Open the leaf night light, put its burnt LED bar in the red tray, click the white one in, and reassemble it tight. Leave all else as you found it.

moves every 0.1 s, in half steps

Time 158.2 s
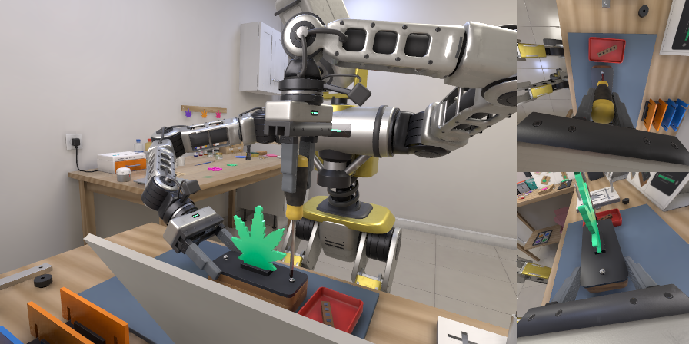C511 R489568378574550456449500414076e433521470 L514527362500600499440499420029e585481351

L500500500500380500500
L500500500500380500500
L500500500500382500500e500478508
L500500500500382500500
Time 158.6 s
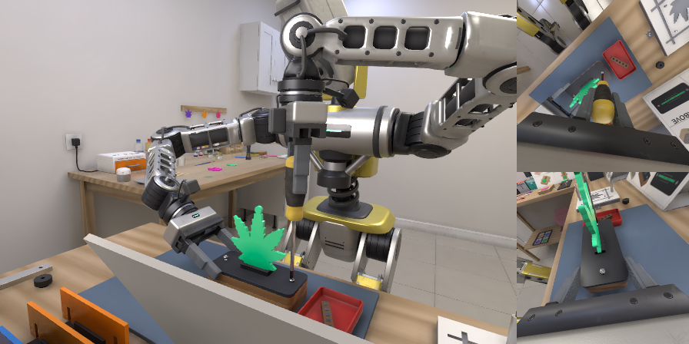C511 R489568378574550456449500414076e433521470 L515527362501600499523499403029e585477353

L500498500500382500500
L499500501500382500500e500476511
L500500500499382501500
L500498500499380501500
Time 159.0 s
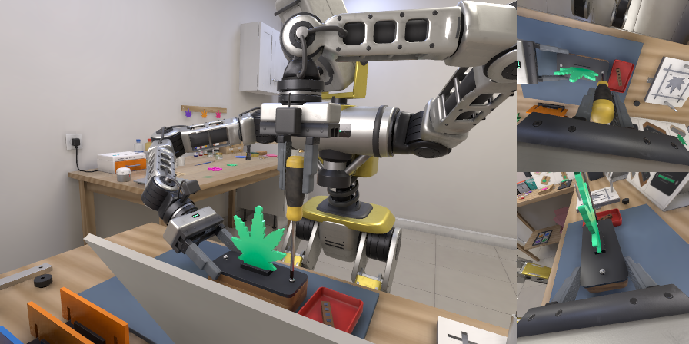C511 R489568378574550456449500414076e433521470 L514527362501600499589499454029e586472355

L500498500500380500500e503476514
L500500500500382500500
L500498500500382500500e502474516
L500500500500388500500
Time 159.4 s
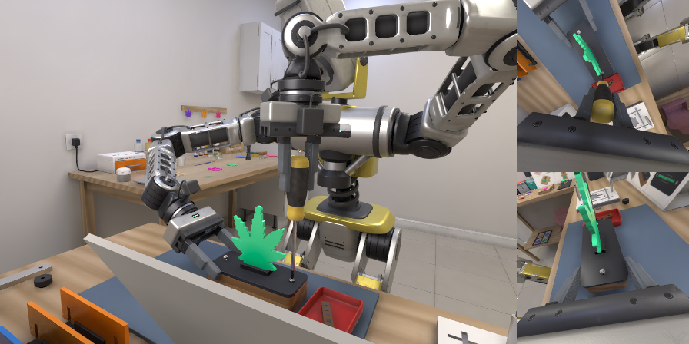C511 R489568378574550455449500414076e433521470 L514527362501600501592499539029e586467358

L500506500499428501500
L500514500499482501500
L500512500500544500500e500510494
L500508497500592500500e497520489
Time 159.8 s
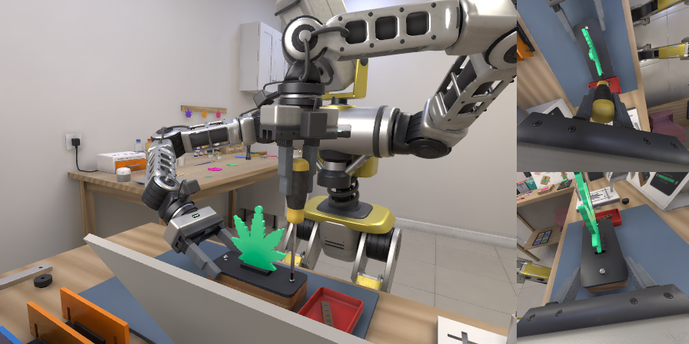C511 R489568378574550455449500414076e433521470 L514528362501600501596499528029e586467358

L500508500500616500500e498526484
L501508499500622500500e500528483
L500508500500622500500e498528484
L500508497500624500500e500528486
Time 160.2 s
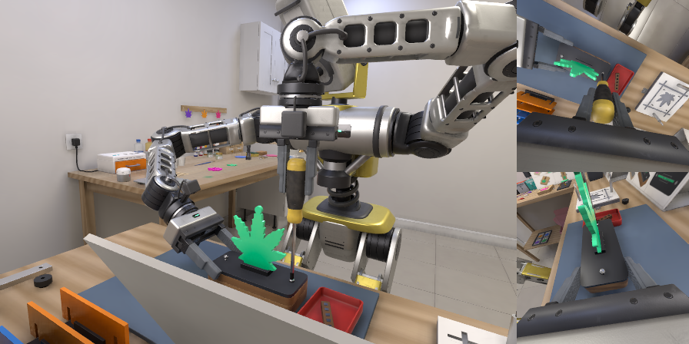C511 R489568378574550455448500414076e433521470 L514528362501600500590499456029e586471355

L500508497500624500500e498526487
L500508497500624500500e501526487
L500508500499626501500e500524489
L500508500499626501500e500524489
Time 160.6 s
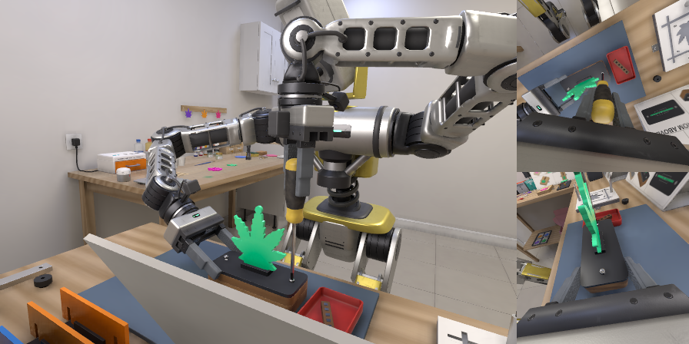C511 R489568378574550455448500414076e433521470 L515528362501600499525499403029e586476353

L499508499500626500500e498524490
L499508499500626500500e498524490
L500508497500626500500e501524490
L501508499500628500500e500522492
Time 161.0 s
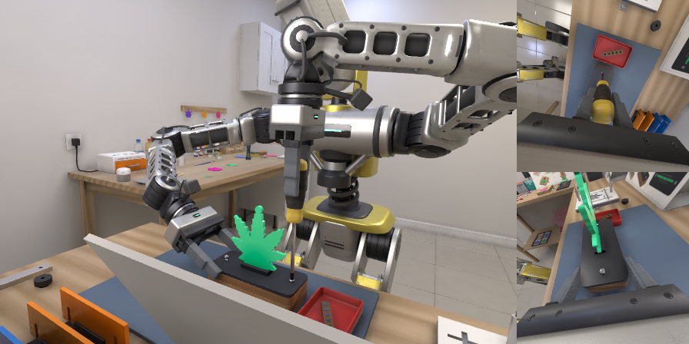C511 R489568378574550455448500415076e433521470 L515528362500600500443500418029e585480351

L501508499499628501500e500524492
L500508500497630500500e498522493
L499508499497630500500e498522493
L499508499499622499500e497520494
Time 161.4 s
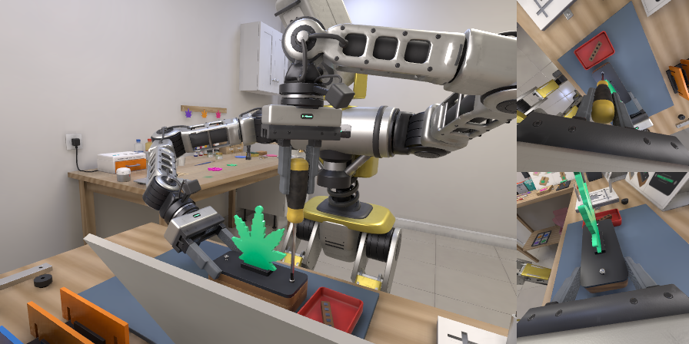C511 R490568378574550454448500415076e433521470 L515528362500600499401500489029e585484350

L500508497500582500500e499514496
hold
L499508499499518501500
hold
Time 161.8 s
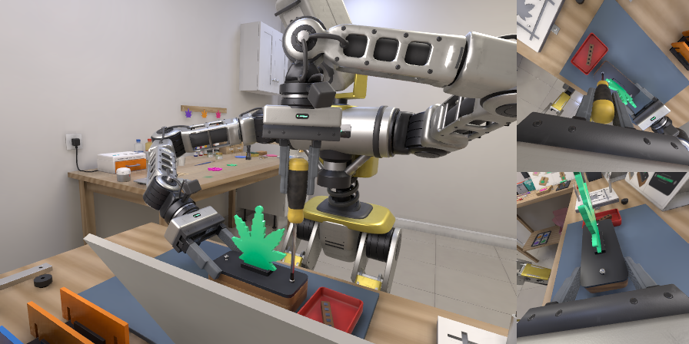C511 R490568378574550454447500415076e433521470 L515528362500600500401500510029e585485350

hold
L499508499499500501500
L499504499499488501500
L499494499499488501500
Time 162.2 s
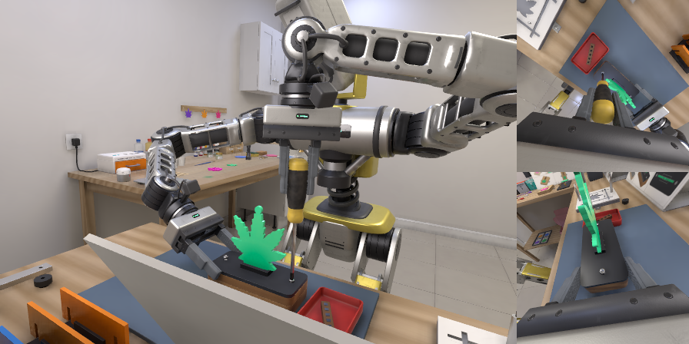C511 R489568378574550455449500414076e433521470 L515528362500600500400500505029e585485350

L501484504499488501500
L515472525499456501500
L519470549500416500500e509462511
L487478562500394500500e476454522
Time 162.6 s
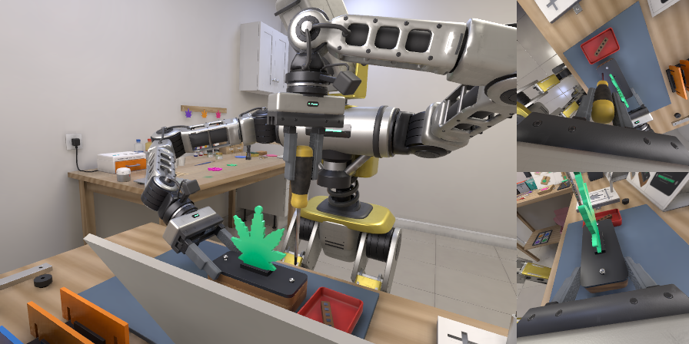C511 R489568377574550455449500414076e433521470 L517523369499600499407499464029e587481351

L444488566501390499500e434458534
R500500500 L417496562501390499500e412466542
L409498557500390500500e407470549
L407500547499390501500e410476555
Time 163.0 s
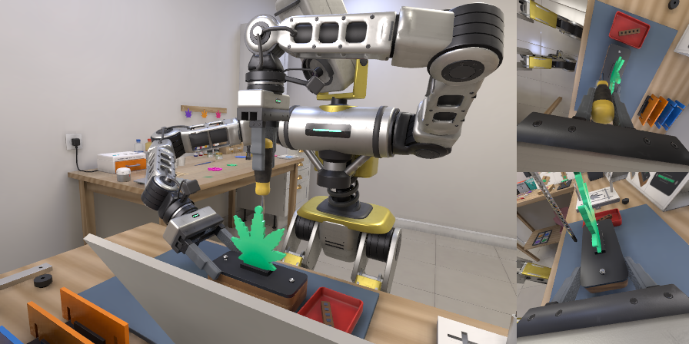C511 R489568377574550455449500414076e433521470 L499522382501600499462499408029e570473359

L409500534499390501500e417484556
L429500498500390503500e443492542
L453500468500390503500e469496526
L478500468500390503500e489492514
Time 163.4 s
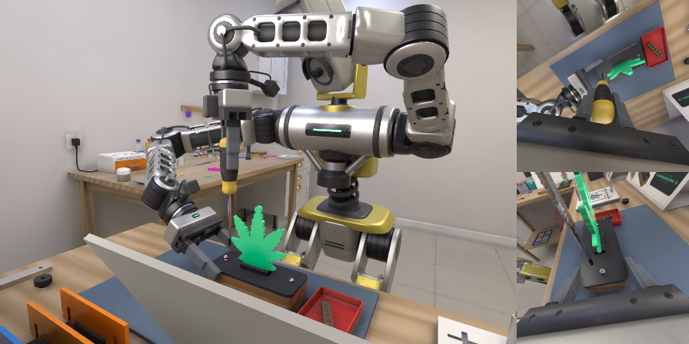C511 R489568377574550455449500414076e433521470 L486523380501600499541499409029e557470369

L493500487499392501500e497486511
L500498497499392501500e500482511
L501498499500390500500
L500500500500390500500e503480514
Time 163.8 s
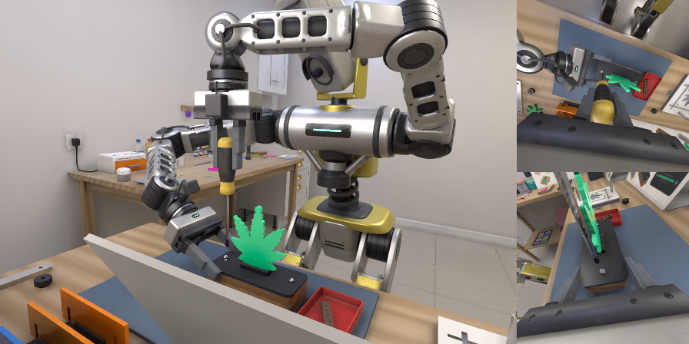C511 R489568377574550455449500414076e433521470 L486522379501600500594499466029e557467371

L500500500500390500500
L500500500500392500500e503478517
L500500500500398500500
L500498500499436501500
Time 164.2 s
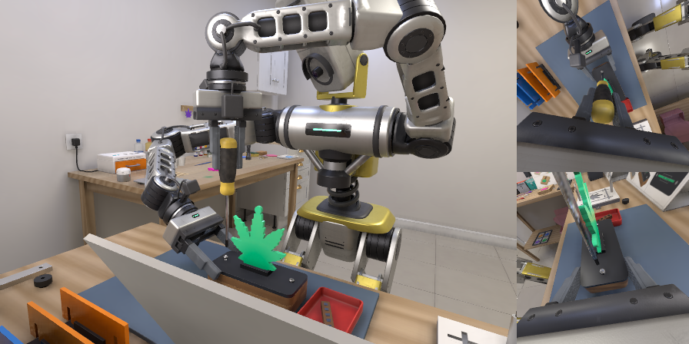C511 R489568377574550455449500414076e433521470 L486523380501600501592499539029e557463375

L500498500499476501500
L501498499500496500500
hold
hold
L500500500500500500500
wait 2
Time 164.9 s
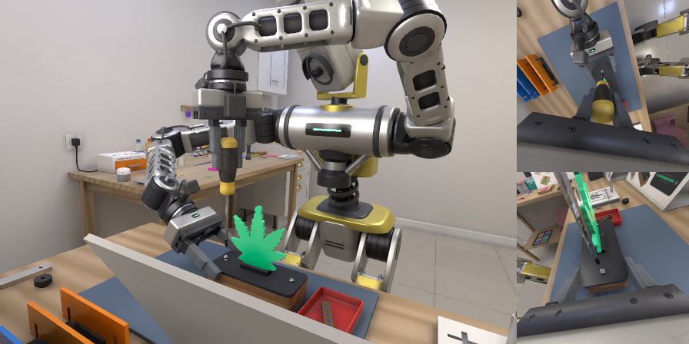C511 R489568377574550455449500414076e433521470 L486522379501600501590499543029e557463375

L499514501
L499528501
L499530501
L499522499500508500500
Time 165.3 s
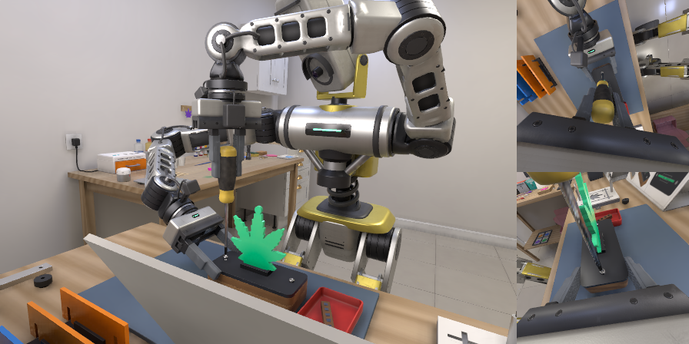C511 R489568377574550455449500414076e433521470 L485527380501600500591499542029e556464374

L500512500500548500500e498510493
L500508500500592500500e498518487
L500508500500616500500e498524482
L500508500501622499500e498526482
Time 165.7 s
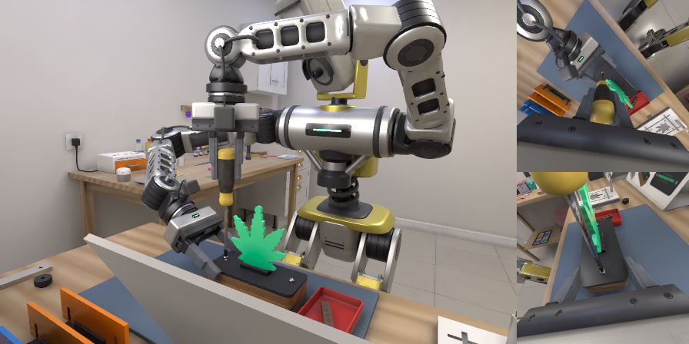C511 R489568377574550455449500414076e433521470 L485527380501600500599499489029e556467372

L500508500501622499500e500524483
L500508500501620499500e498524484
L500508500501622499500e498526484
L500508500501622499500e498526484
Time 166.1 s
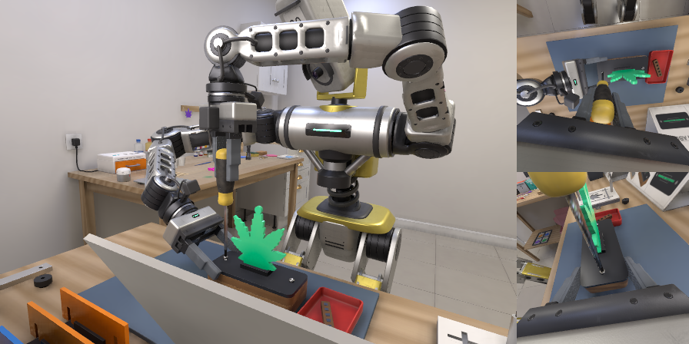C511 R489568377574550455449500414076e433521470 L485528380501600499554499416029e556472369

L501506499500622500500e501522484
L503506500500612500500
L501506499500572500500
hold
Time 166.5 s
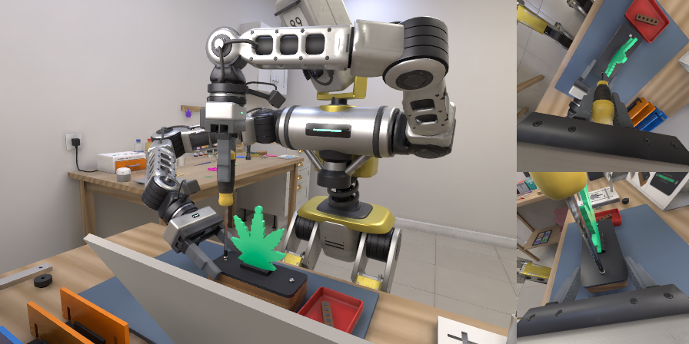C511 R489568377574550455449500414076e433521470 L485528380500600499484499401029e556475366

L500506500499506499500
hold
hold
hold
hold
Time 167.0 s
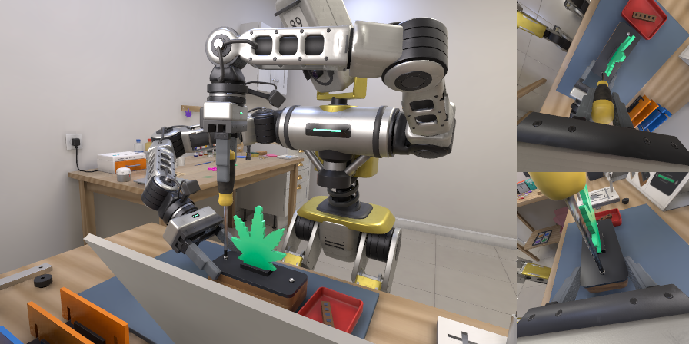C511 R489568377574550455449500414076e433521470 L485528380500600499481499402029e556476366

L499506499501548499500
L499506499501596499500e497514494
L500506500500616500500
L500506500500618500500
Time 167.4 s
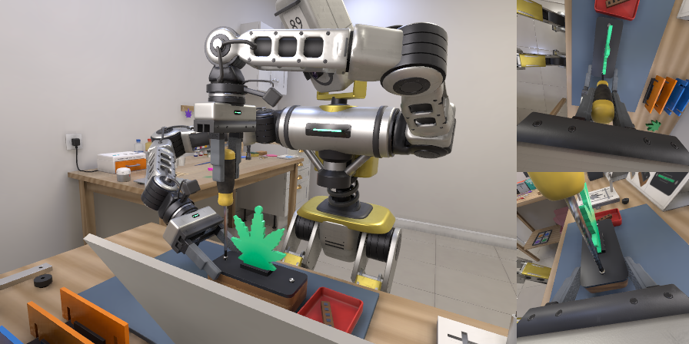C511 R489568377574550455449500414076e433521470 L485528380500600499433499426029e556478365

L500506500500620500500e500518492
L499506499500620500500
L500506500500620500500
L499506499500618500500e497516494
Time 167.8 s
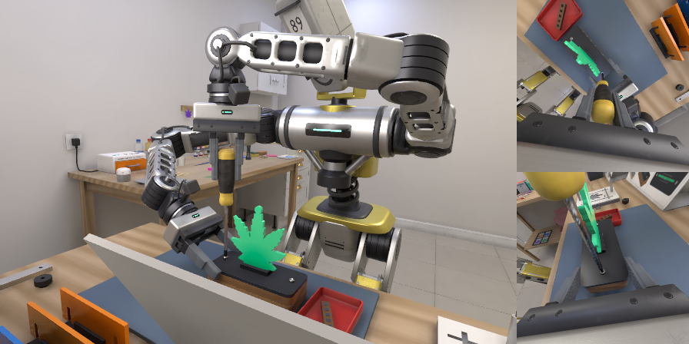C511 R489568377574550455449500414076e433521470 L485528380500600499400500503029e555482364

L499506499500618500500
L499506499500620500500
L499506499501620501500e500516494
L499506499501612501500
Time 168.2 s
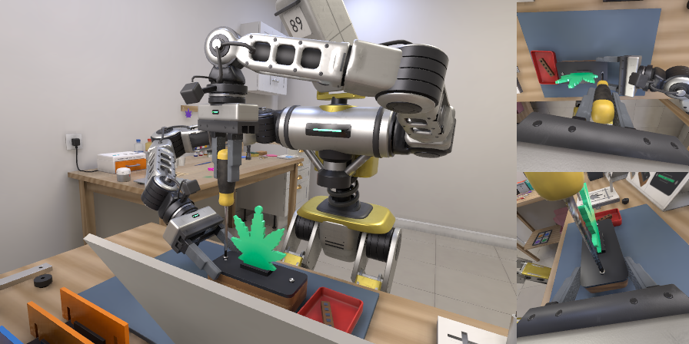C511 R489568377574550455449500414076e433521470 L485528380500600500438500578029e554485363

L500506500500570503500
L500506500500528503500
hold
L497506500
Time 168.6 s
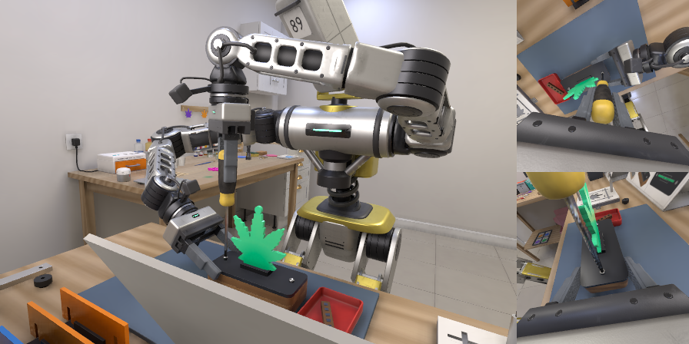C511 R489568377574550455449500414076e433521470 L486528380500600500466500594029e555486363

hold
L500498500
L500492500500492500500
L500490500500452500500e503488503
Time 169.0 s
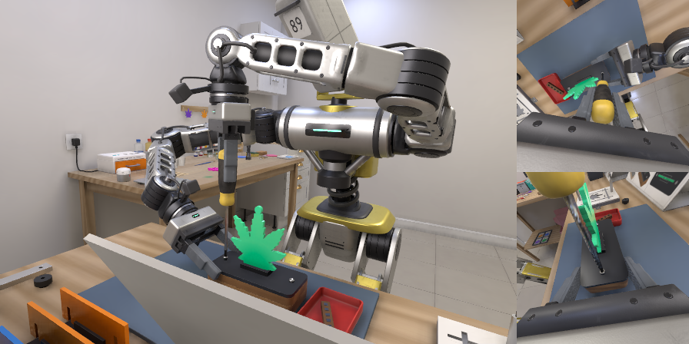C511 R489568377574550455449500414076e433521470 L485527380500600500464500593029e555486363

L501494501499408501500e506482503
L501498501499386501500
L500500500500382500500e501484504
L499500501500380500500
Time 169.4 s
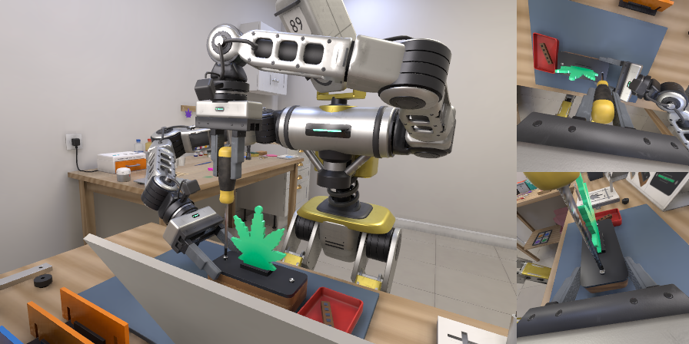C511 R489568377574550455449500414076e433521470 L486527380499600499410500543029e555482363

L499498501500380500500
L500498500500382500500e500482508
L499500499500382500500
L500500500499382501500e503480508
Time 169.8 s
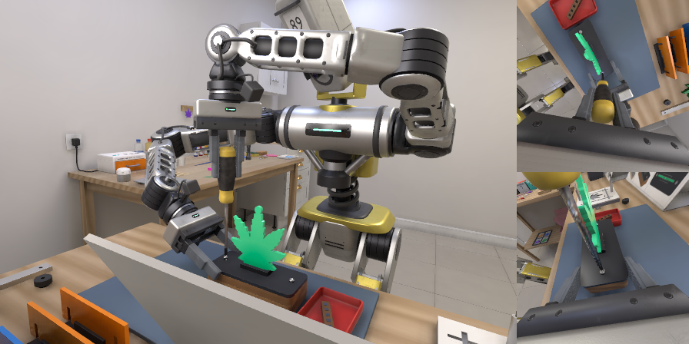C511 R489568377574550455449500414076e433521470 L485527380500600499409500459029e555479365

L500500500499380501500
L500498500500380500500e502482510
L499500499500382500500
L500500500500382500500e502480510
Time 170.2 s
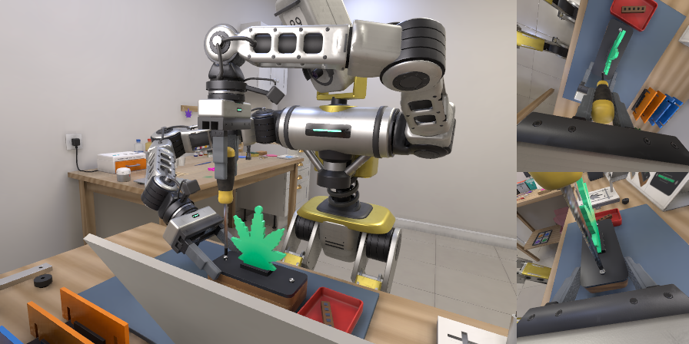C511 R489568377574550455449500414076e433521470 L485527380501600499473499404029e556475367

L500500500500382500500
L500498500500380500500e503480511
L500500500499380501500
L501498499499382501500e504478513
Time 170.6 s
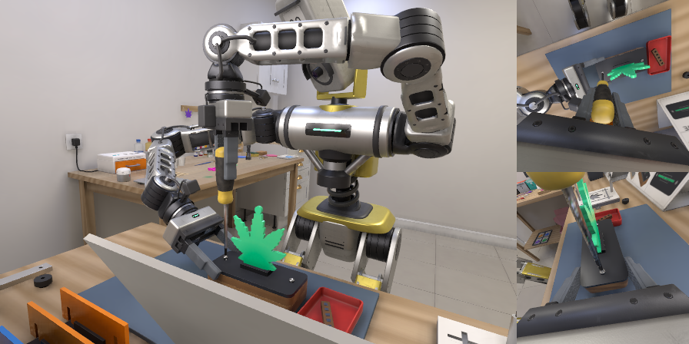C511 R489568377574550455449500414076e433521470 L485527380501600499557499418029e556471369

L501500499500382500500
L500498500501380501500e503478514
L500500500499382501500
L500498500499382501500e502476518
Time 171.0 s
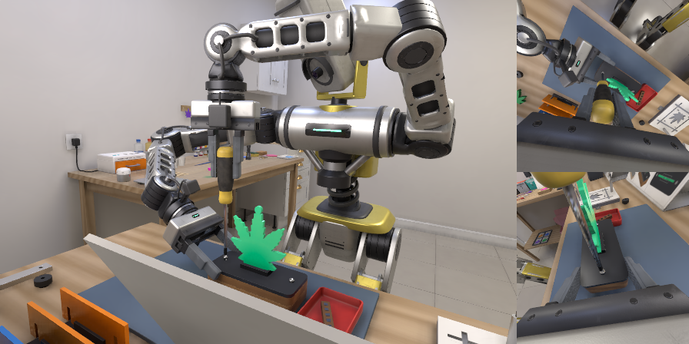C511 R489568377574550455449500414076e433521470 L485527380501600500600499501029e556466373

L500502500500390500500
L501506499500430500500
L501512499500480500500
L500510500500544500500e498508493
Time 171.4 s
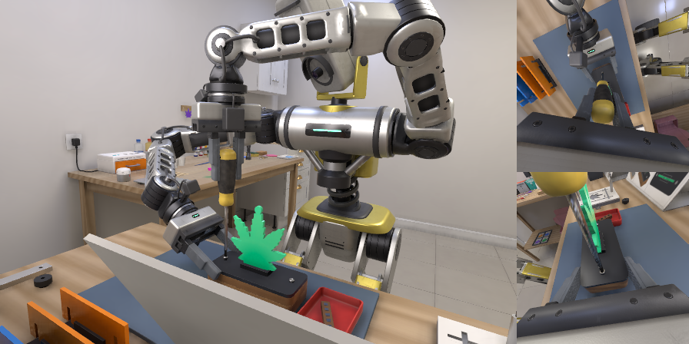C511 R489568377574550455449500414076e433521470 L485528379501600501593499537029e556465373

L500506500500592500500e498516487
L500506500500616500500
L500506500500620500500e498524482
L500506500500622500500
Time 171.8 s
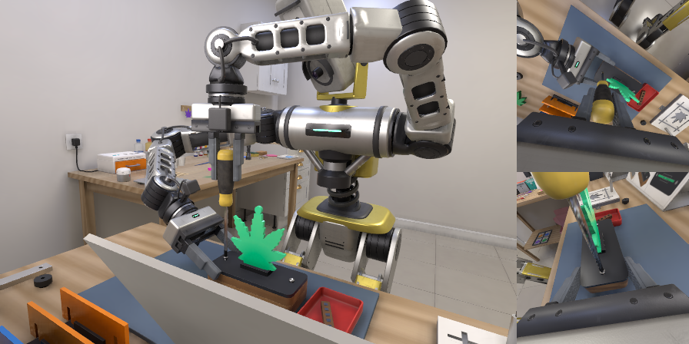C511 R489568377574550455449500414076e433521470 L485528380501600500595499468029e556468371

L499506501500622500500e496524485
L500506500501622499500
L500506500501620499500e497520489
L500506500500620500500
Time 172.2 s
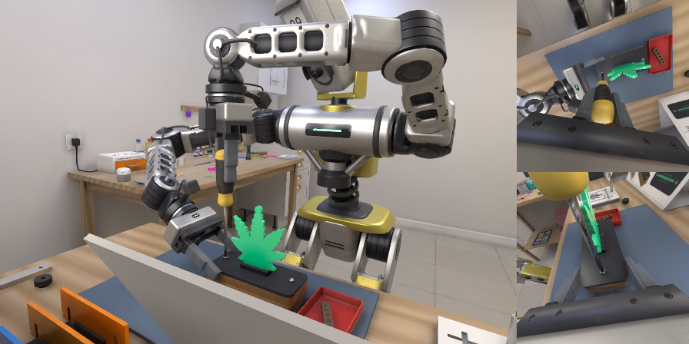C511 R489568377574550455449500414076e433521470 L485528380501600499537499407029e556473368

L500506500500622500500
L500506500500622500500e498522487
L500506500500622500500
L500506500500622500500e498518490
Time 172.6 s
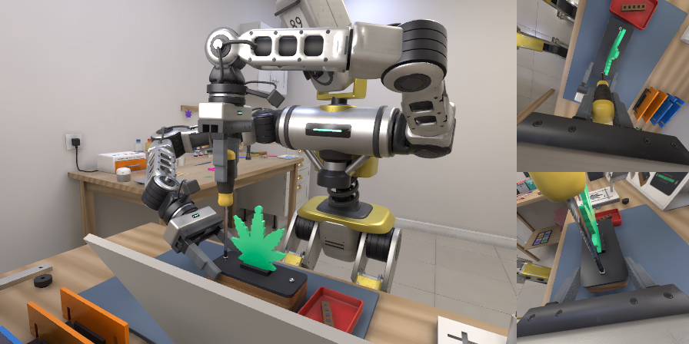C511 R489568377574550455449500414076e433521470 L485528380500600499452499412029e556477366

L500506500500622500500
L500506500500620500500
L500506500500620500500e500518492
L501506499500622500500
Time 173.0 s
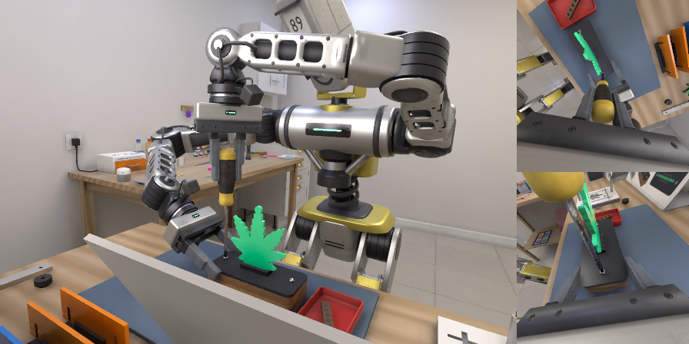C511 R489568377574550455449500414076e433521470 L485528380500600499400499491029e555481364

L501506499500622500500
L501506499500622500500e501516493
L499506499500622500500
L499506499500620500500
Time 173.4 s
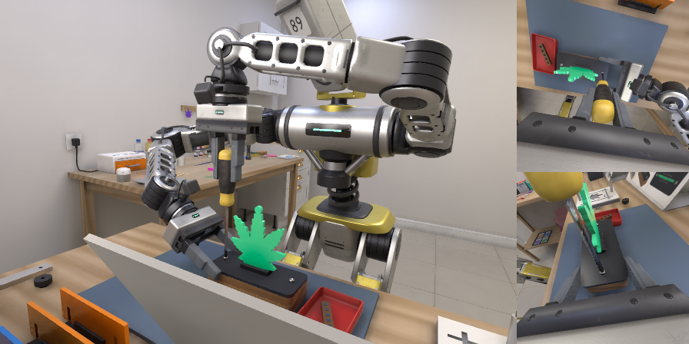C511 R489568377574550455449500414076e433521470 L486528380499600500422500563029e555484363

L499506499500612500500e499516496
L500506500500572500500
L500506500500530500500
hold
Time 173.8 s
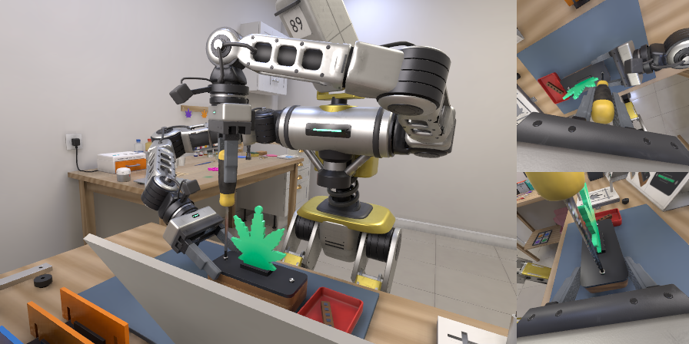C511 R489568378574550455449500414076e433521470 L486528380500600500465500594029e555485363

hold
hold
L500498500
L500492500500492500500
L500492500500452500500
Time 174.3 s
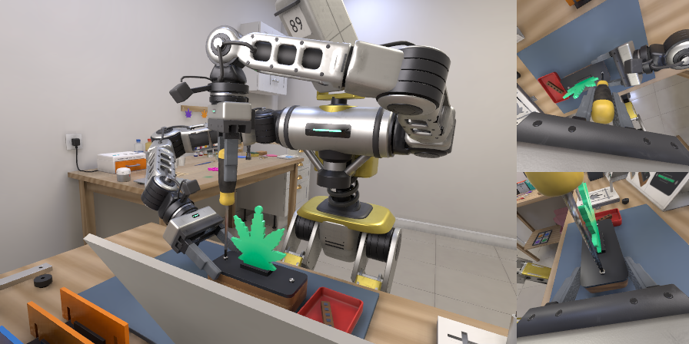C511 R489568378574550455449500414076e433521470 L486527380500600500452500588029e555485363

L500494500500408500500e506486503
L500498500500386500500
L500498500499382501500e504482504
L499500501499382501500
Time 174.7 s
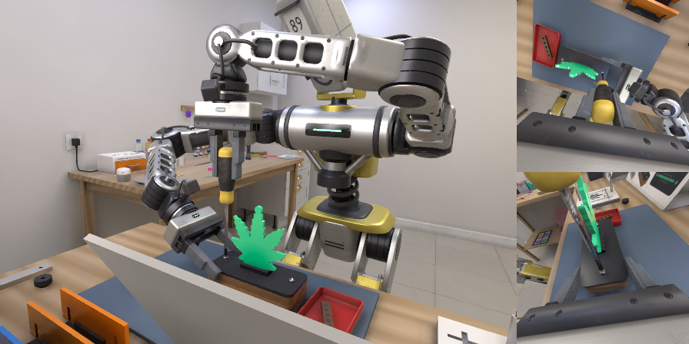C511 R489568377574550455449500414076e433521470 L485527380499600499406499533029e555482363

L500500500500382500500e503482506
L500500500500382500500
L500498500500380500500
L499500501500380500500e502482510
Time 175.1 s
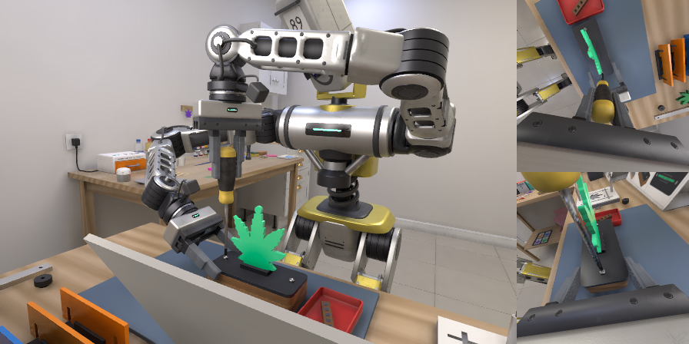C511 R489568377574550455449500414076e433521470 L485527380500600499414499449029e555479365

L499500499500382500500
L499498499499382501500
L500498500499382501500e502480510
L501500501500382500500
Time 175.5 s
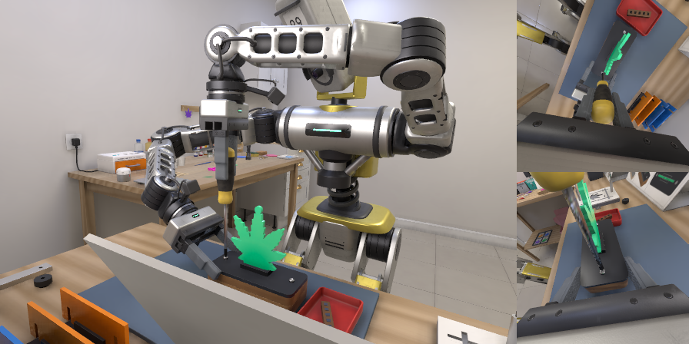C511 R489568377574550455449500414076e433521470 L485527380501600498484498401029e556475367

L500500500501380501500e503478511
L500500500500380500500
L500498500500382500500
L500500500500382500500e502480513
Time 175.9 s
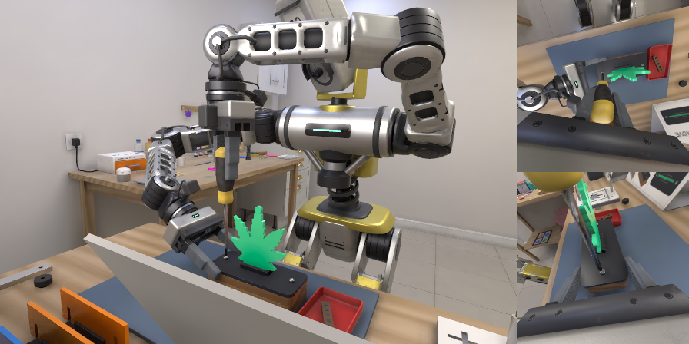C511 R489568377574550455449500414076e433521470 L485527380501600500573499432029e556470370

L500500497499380501500
L501498499499380501500e504476515
L501500499500382500500
L500498500500382500500e503476517
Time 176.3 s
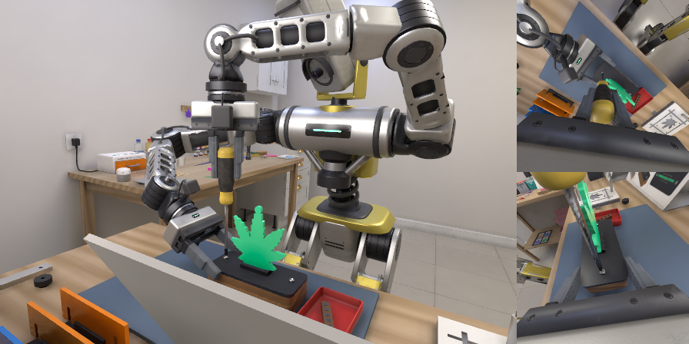C511 R489568377574550455449500414076e433521470 L485527379501600500600499501029e556467372

L500500500499390501500
L501506501499430501500
L501514499500480500500
L500510500500544500500e498512493
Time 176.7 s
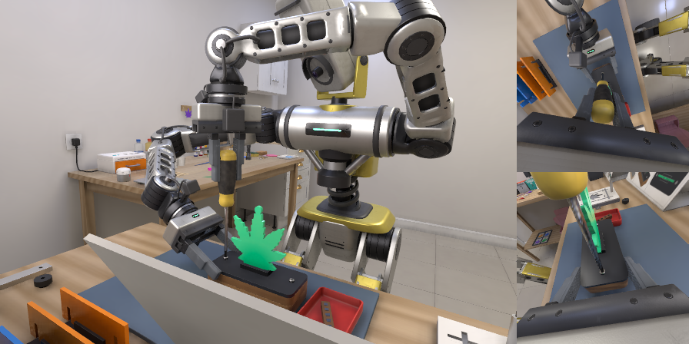C511 R489568377574550455449500414076e433521470 L485528379501600500593499538029e557464374

L500506500500592500500e498518487
L500506500500616500500
L499506499501622499500e497526480
L499506499501622499500
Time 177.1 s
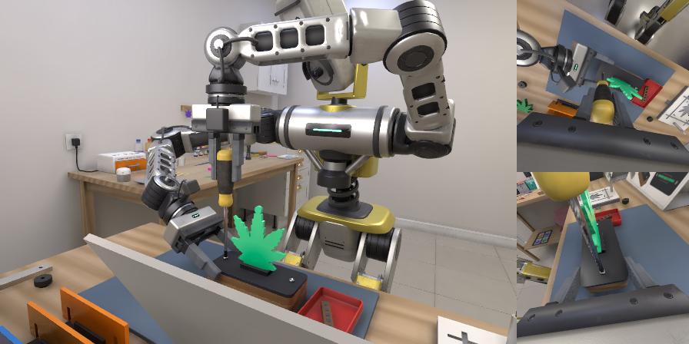C511 R489568377574550455449500414076e433521470 L485528380501600500591499457029e556468371

L500506500500620500500e497522486
L500506500500620500500
L500506500500622500500e498522487
L500506500500622500500
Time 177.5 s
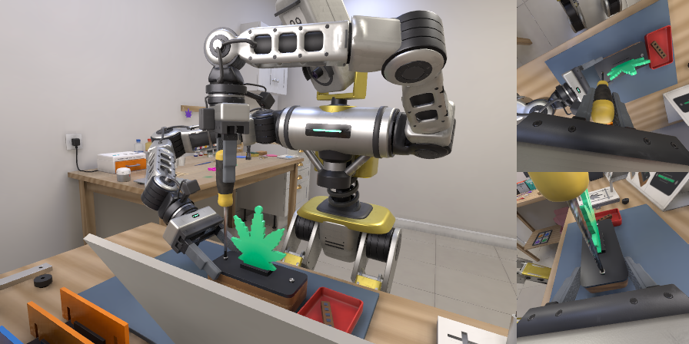C511 R489568377574550455449500414076e433521470 L485528380501600499526499403029e556473368

L500506500500622500500
L500506500500622500500e497520489
L500506500500622500500
L500506500500620500500e498518490
